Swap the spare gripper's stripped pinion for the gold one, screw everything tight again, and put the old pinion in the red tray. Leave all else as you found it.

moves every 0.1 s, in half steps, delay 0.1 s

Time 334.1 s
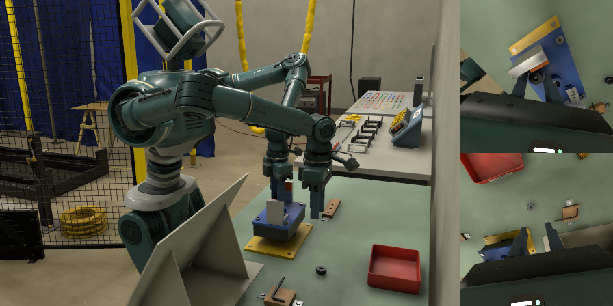C516 R552610488499600500458499409037e484531469 L535628556500600500536500407032e558529613

L500502500500616500500e503506505
L500500500500618500500
L500498500500618500500e502504504
L498500501500616500500
L500502500502616499500
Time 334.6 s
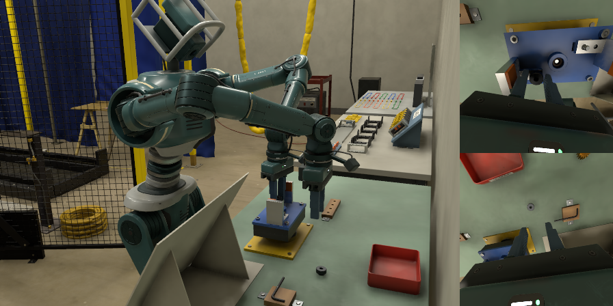C516 R552610488499600500458499409037e484531469 L535628556500600500426500433032e559531615

L500500500502616499500e503508501
L500500500501616502500
L500500500501616502500e502504504
L502500499500616500500
L500500500500616500500e501502502
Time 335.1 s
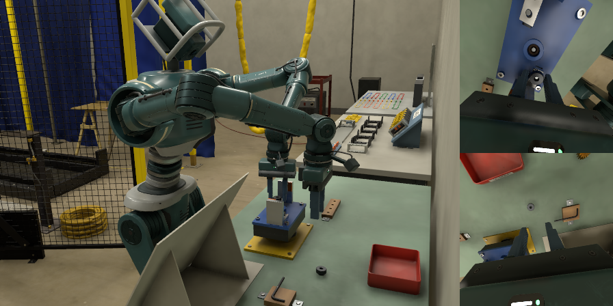C516 R552611488499600500458499409037e484531469 L535628556500600500406500535032e560534616

L500500500500616500500
L500500500500616500500e501500502
L500500500500616500500
L500500500500616500500
L500500500500616500500e502502504
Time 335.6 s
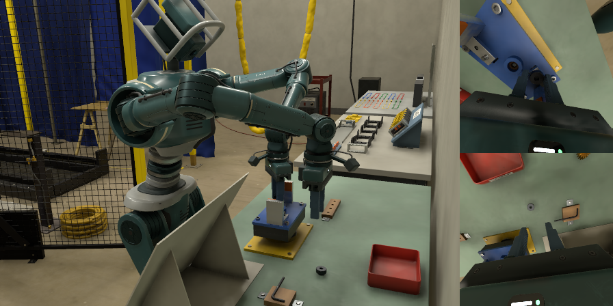C516 R552610488499600500458499409037e484531469 L535628556500600500488500599032e560535616

L500502500500616500500
L500500500500618500500e501500502
L500500500500616500500
L500500500500616500500
L500500500500616500500e500502500
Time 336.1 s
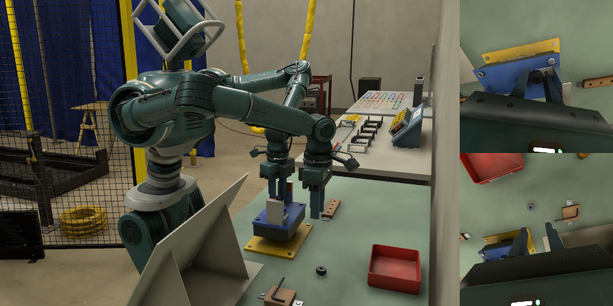C516 R552610488499600500458499409037e484531469 L535628556500600500583500556032e560536617

L500500500500590500468
L500500500500544500500
hold
R500500500
L500500500500474500500
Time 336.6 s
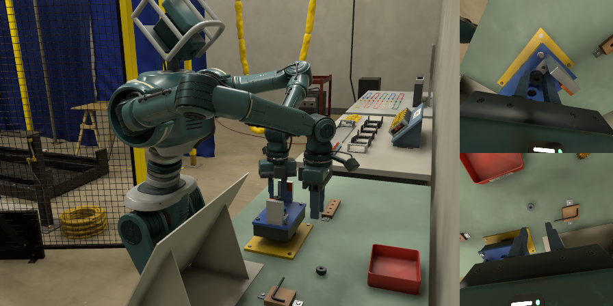C516 R552610488499600500458499409037e484531469 L535628556500600500600500506026e560536617

L500500500500426500500e499496498
L500500500500394500500
L500500500500386500500e499496498
L500500500500384500500
L500500500500384500500e499496498
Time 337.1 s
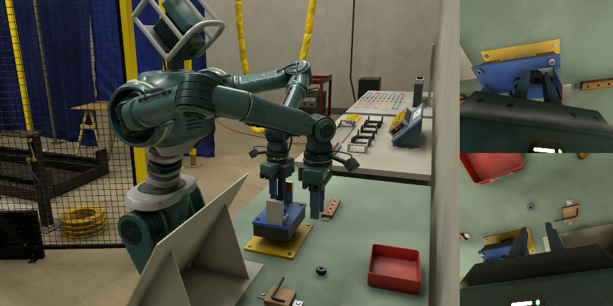C516 R552610488499600500458499409037e484531469 L535628556500600500565500576026e560536617

L500500500500384500500
L500500500500384500500e497496495
L500500500499384498500
L500500500499384498500e496490497
L502500499500382500500
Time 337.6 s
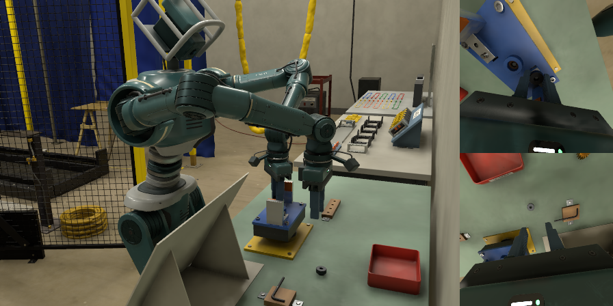C516 R552611488499600500458499409037e484531469 L535628556500600500463500593026e560535616

L502500499500382500500
L502500499499384498500e498494496
L502500499499384498500
L502500499499384498500e497492495
L502500499499384498500
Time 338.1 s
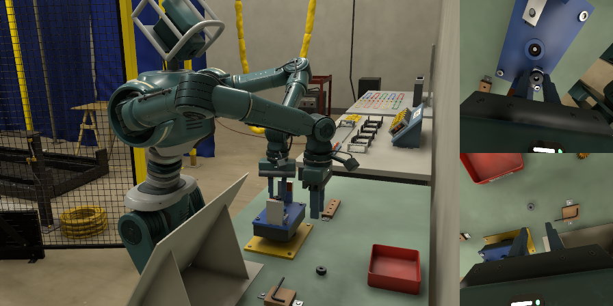C516 R552610488499600500458499409037e484531469 L535628556499600500400499509026e560534616

L502500499501384497500e497492493
L502500499502382499500e494488492
L502500499500382500500
L502500499501384497500
L502500499501384497500e496488491
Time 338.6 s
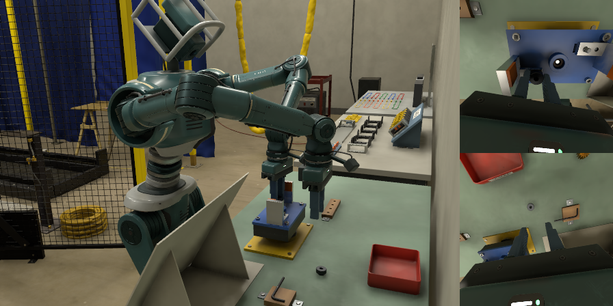C516 R552611488499600500458499409037e484531469 L535628556499600500447499415026e559532615

L502500499501384497500
L502500499502384499500e494486492
L502500499500384500500
L502500499499408498500
L500500500499456498500
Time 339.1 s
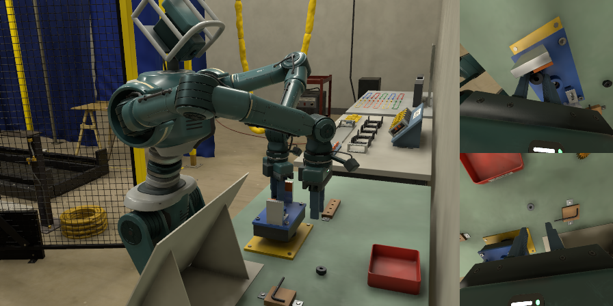C516 R552611488499600500458499409037e484531469 L535628556499600500548500412026e558529613

hold
hold
L502500499500500500510
L502500499500500500506
L500500500500508500500
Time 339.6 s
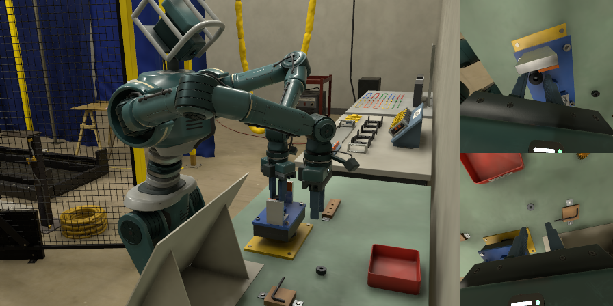C516 R552610488499600500458499409037e484531469 L535628556500600500558500418035e558528613

L498500501500548500500
L498500501500592500500e504508503
L500500500500612500500
L500500500500616500500e504510503
L500502500500616500500
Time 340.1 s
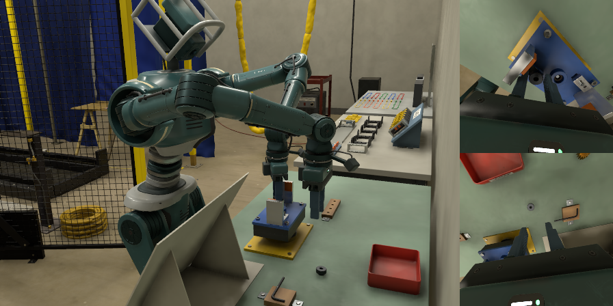C516 R552610488499600500458499409037e484531469 L535628556500600500493500400032e558530614

L500500500500616500500e501506502
L500500500502616499500
L500500500502616499500
L500500500501616502500e502504504
L500500500501618502500
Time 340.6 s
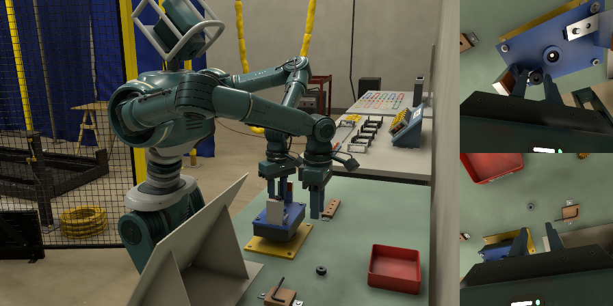C516 R552611488499600500458499409037e484531469 L535628556500600500408500460032e559533615

L500500500500618500500
L500500500500616500500e504506503
L501500502500616500500
L500500500500616500500e500502500
L500500500500616500500
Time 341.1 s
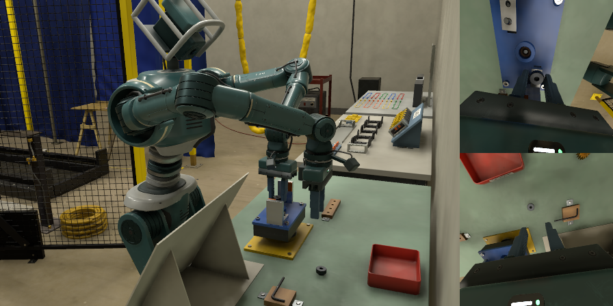C516 R552610488500600500458499409037e484531469 L535628556500600500423500564032e560534616

L499500498500616500500e500502500
L500500500500616500500
L500500500500616500500
L500500500500616500500e502500504
L500500500500616500500
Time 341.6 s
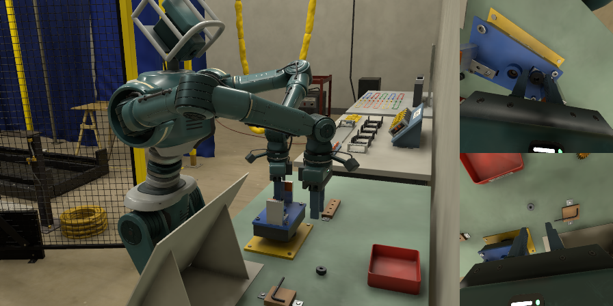C516 R552610488499600500458499409037e484531469 L535628556500600500521500598032e560536617

L500500500500616500500
L500500500500616500500e501502502
L502500499500616500500
L500500500500608500468e500500500
L500500500500568500500
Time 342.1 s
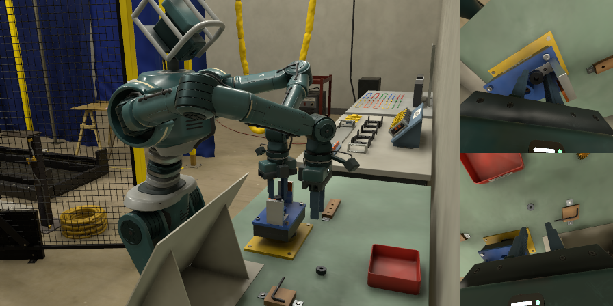C516 R552610488499600500458499409037e484531469 L535628556500600500596500527032e560536617

L500500500500526500500
hold
L500500500500492500500
L500500500500450500500
L500500500500406500500e499496498
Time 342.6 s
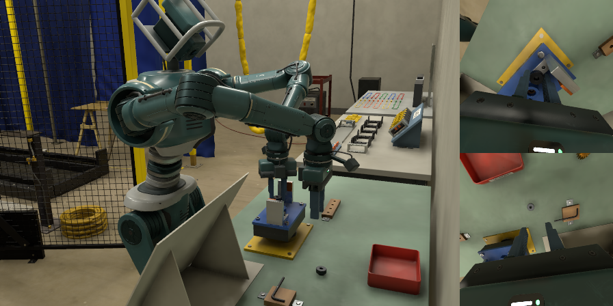C516 R552610488499600500458499409037e484531469 L535628556500600500599500513026e561536617

L500500500500386500500
L500500500500384500500
L500500500500384500500e498496496
L500500500500384500500
L500500500500384500500e497494495
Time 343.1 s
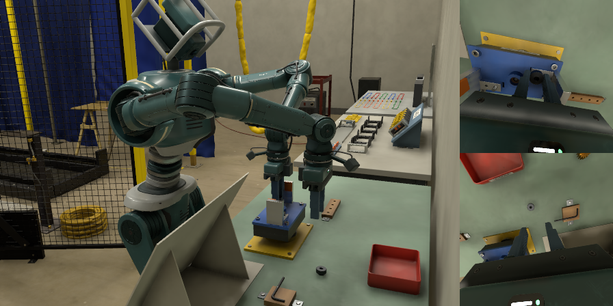C516 R552610488499600500458499409037e484531469 L535628556500600500537500593026e560536617

L500500500500384500500
L499500498500384500500
L499500498499384498500e498496496
L500500500499384498500e496488495
L500500500500384500500
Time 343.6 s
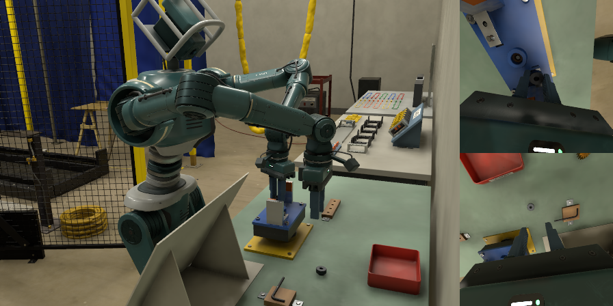C516 R552611488499600499458499409037e484531469 L535628556500600500435500576026e560535616

L502500499500382500500
L502500499499382498500e497492495
L502500499499384498500
L502500499500384500500e495488494
L502500499500384500500
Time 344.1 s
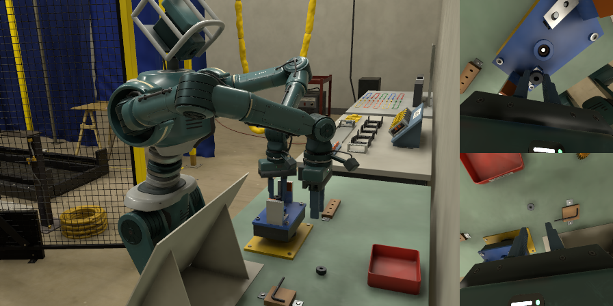C516 R552610488500600500458499409037e484531469 L535628556499600500403499477026e560533616

L502500499501384497500
L502500499501384497500
L502500499502382499500e497490493
L502500499502382499500
L502500499501384497500e494486492
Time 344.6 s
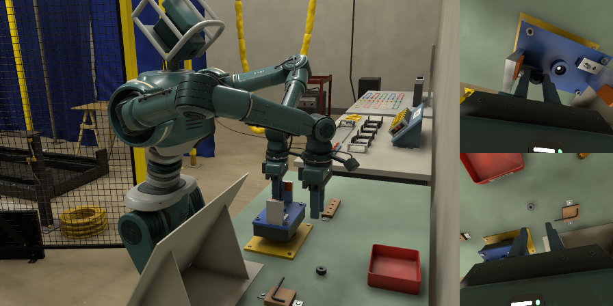C516 R552610488500600500458499409037e484531469 L535627556499600500477500403026e559531615

L503500501501384497500
L503500501501392497500e494486492
L503500501500432500500
L503500501500476500500
hold
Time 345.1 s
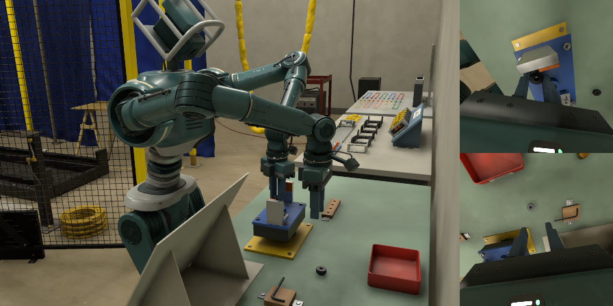C516 R552610488500600500458499409037e484531469 L535627556499600500557500418026e558528613

hold
L503500501499500498510
L503500501499500498506
hold
hold
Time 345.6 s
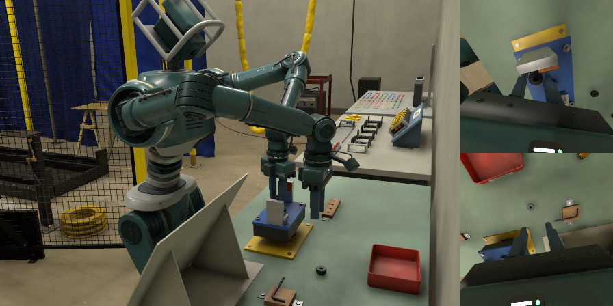C516 R552610488499600500458499409037e484531469 L535627556500600499558499419032e558528613

L497500499502510499500
L497500499502550499500
L500500500501592502500e504510505
L501500502501612502500
L500500500500616500500e503506505
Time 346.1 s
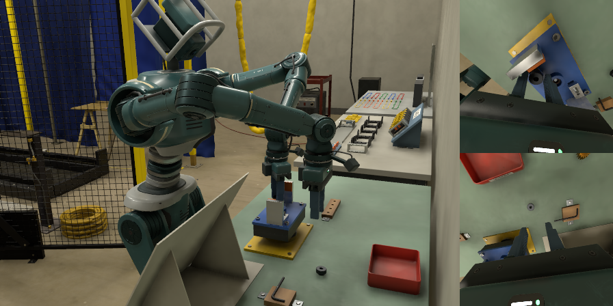C516 R552610488499600500458499409037e484531469 L535627556500600500515500401032e558529613

L500500500500616500500
L500500500500616500500e504510505
L500500500500616500500
L500500500500616500500e501504502
L500500500500616500500
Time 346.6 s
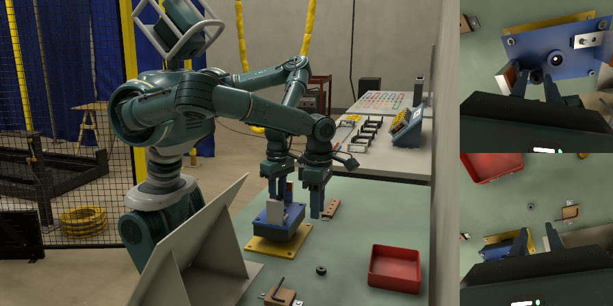C516 R552610488499600500458499409037e484531469 L535627556500600500419500441032e559532615

L500500500500616500500
L500500500502616499500e503506501
L500500500502616499500
L500500500500616500500e500502500
L500500500501616502500
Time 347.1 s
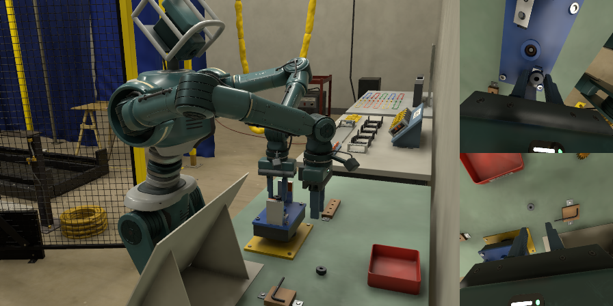C516 R552610488499600500458499409037e484531469 L535627556500600500411500545032e560534616

L500500500500618500500
L500500500500616500500e501504502
L500500500500616500500
L500500500500616500500e500502500
L500500500500616500500
